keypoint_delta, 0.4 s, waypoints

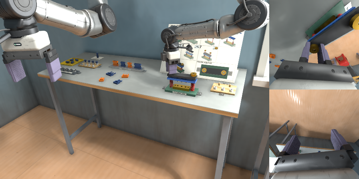R -265 185 470, 0 100 0, -99 0 16, 94. L 150 394 927, 0 100 0, 18 0 -98, 26. Base. Camera 1304, -4 47 88, 100 8 0

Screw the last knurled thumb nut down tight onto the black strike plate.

R500500500 L500500500472500493529500507 B500500500
